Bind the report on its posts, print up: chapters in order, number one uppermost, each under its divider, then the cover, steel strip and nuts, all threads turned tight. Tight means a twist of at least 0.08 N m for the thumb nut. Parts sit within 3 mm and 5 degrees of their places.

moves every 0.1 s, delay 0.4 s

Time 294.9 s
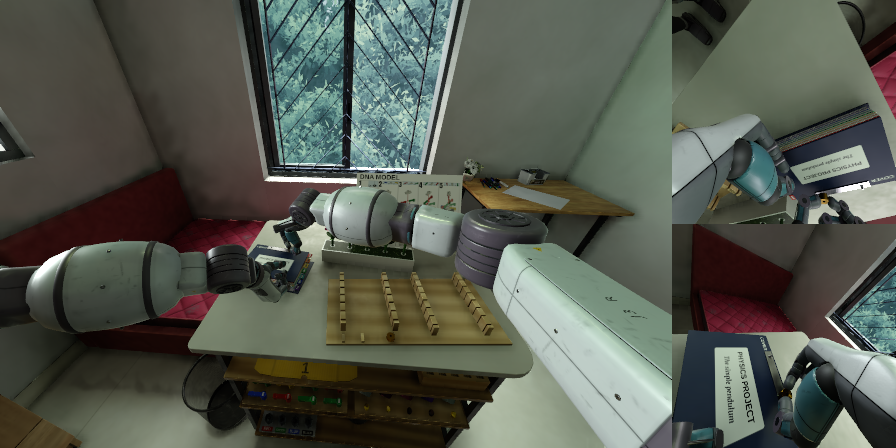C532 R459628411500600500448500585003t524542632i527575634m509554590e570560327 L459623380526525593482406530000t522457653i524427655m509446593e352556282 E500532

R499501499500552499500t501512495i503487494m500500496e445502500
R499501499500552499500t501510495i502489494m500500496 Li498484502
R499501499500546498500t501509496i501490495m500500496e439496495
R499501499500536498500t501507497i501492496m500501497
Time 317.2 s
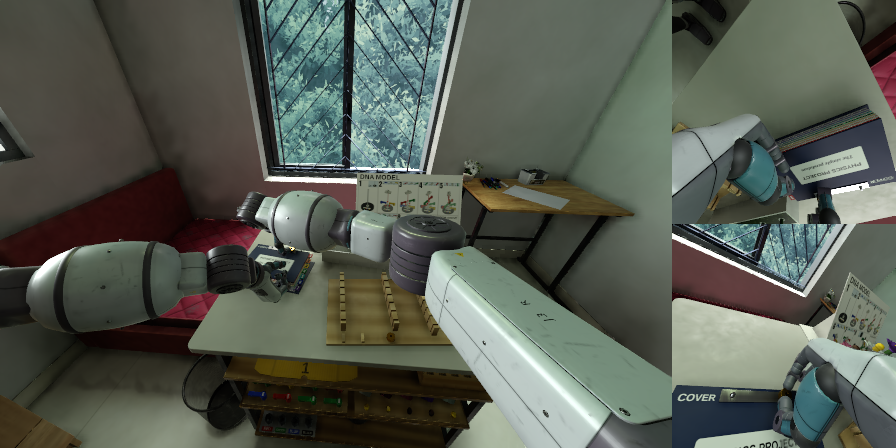C532 R460629409499600500571501570002t525542633i527576635m509554581e540563327 L460623380526525593481406530000t522457653i524427655m509446593e352556282 E500532

R501501503499451500500t500497499i500502499e559493505
R502502503499448500500i499502499
R501502503499449501500i499501500e554496499 Li498485502
R500502502499451502500m500500504
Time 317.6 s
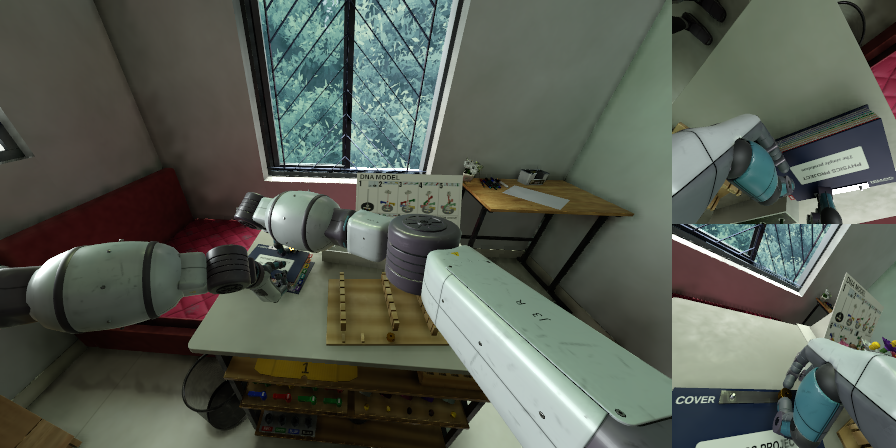C532 R460629410500600500563500578005t525540634i527578636m509554583e538563327 L460623380526525593481406530000t522457653i524427655m509446593e352556282 E500532

R500501502499455502500t500499501m500500507e535500497
R500501503499459502500m500500507 Li498484503
R500500504500464502500t500503500i500498500m500501506e514496499 Li498483503
R500501503500472502500t500505500i500496500e508496499
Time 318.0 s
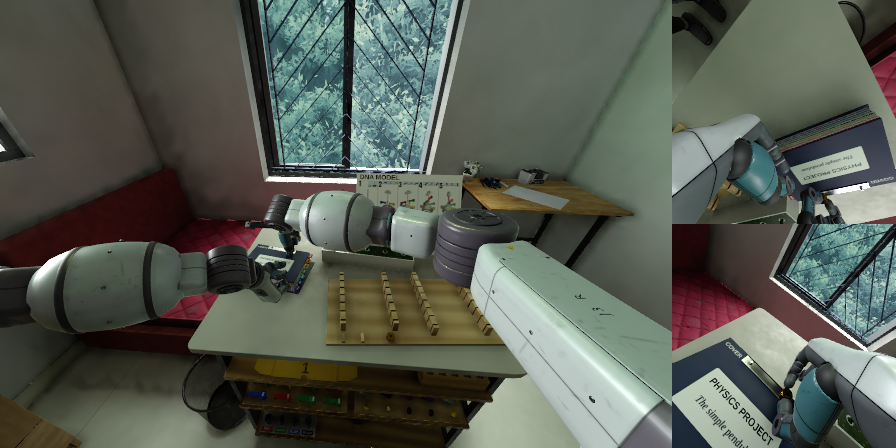C532 R460629410502600500492500600008t525538632i526580635m509554583e560561328 L459623380526525593482406530000t522457653i524428654m509446593e352556282 E500532

R500500503500484501500i500496500
R500502501499501501500t500502499i500498499
R500502501499517501500t501509495i502492495m500500497e499505500
R500502500500528500500t502516491i503485491m500499496e496511499
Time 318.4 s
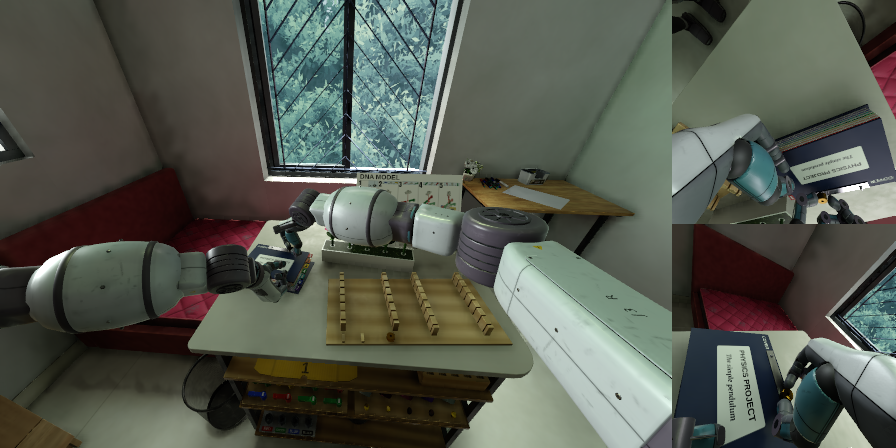C532 R460629411501600501439500579007t525539633i526578635m509554592e570560327 L459623380526525593482406530000t522457653i524427655m509446593e352556282 E500532

R500502500500536500500t502517491i503484491m500500496
R499501500500542500500t502518491i503482491m500500496 Li498485502
R499501500501546499500t502517492i503483492m500500496e468498503
R499502499501549499500i503484492m500500496
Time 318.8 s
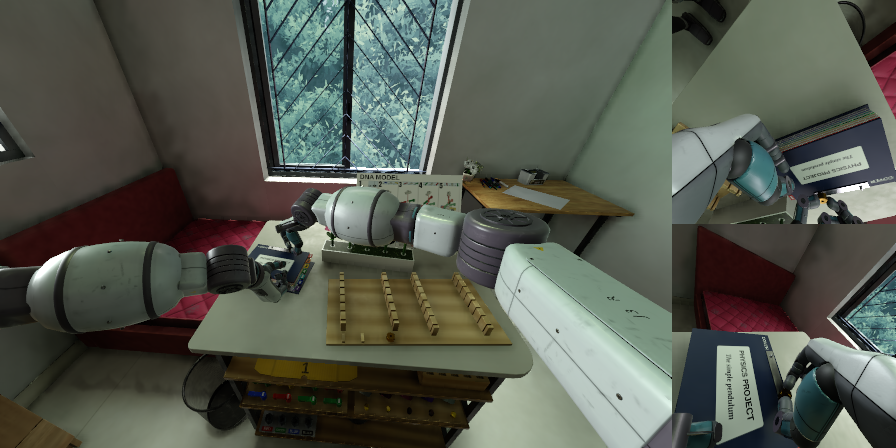C532 R460629411500600500446500584003t525542632i527576634m509554591e571560327 L459623380526525593482406530000t522457653i524427655m509446593e352556282 E500532

R499502499500551499500t502515493i503485493m500500496e448501501
R499502499500552499500t501513494i502487494m500500496
R499502499500548498500t501511495i502489495m500500496e438500495
R499502499499538498500t501509495i502491495m500501497
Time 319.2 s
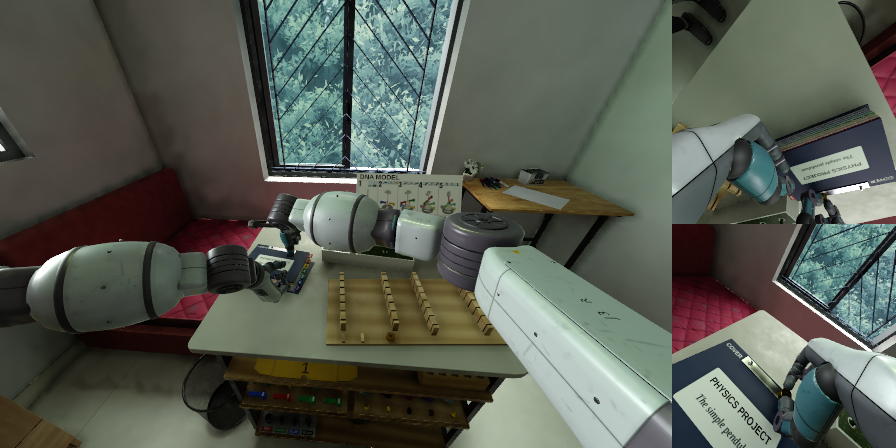C532 R460629410499600500507500600002t524542633i527575635m509554585e563562327 L459623380526525593482406530000t522457653i524427655m509446593e352556282 E500532

R499502499500525498500t501508496i502492496m500501498e462497494
R500502499500512499500t500507497m500501499
Rt500507497 Li498484503
hold
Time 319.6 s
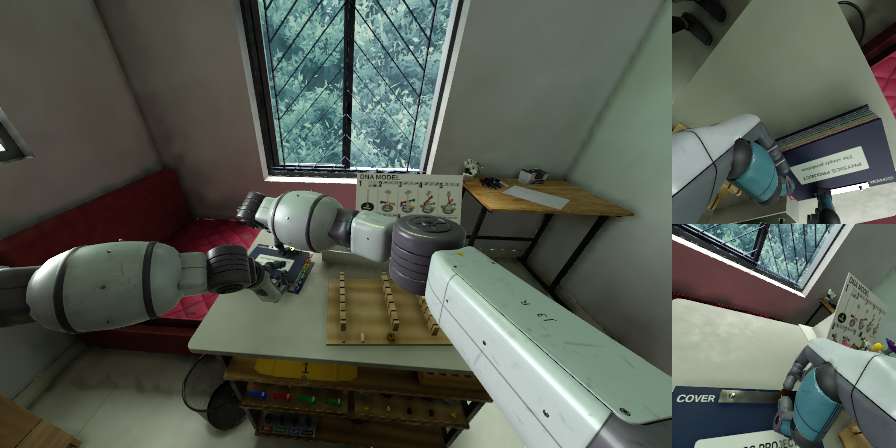C532 R460629410499600500572501570002t525542633i527575635m509554580e540563327 L460623380526525594481406530000t522457653i524427655m509446593e352556282 E500532

hold
R500502500499501499500t500504498i500495498
R501502501499499499500t500501500i500499500
R501502501500489500500t500499500i500501500
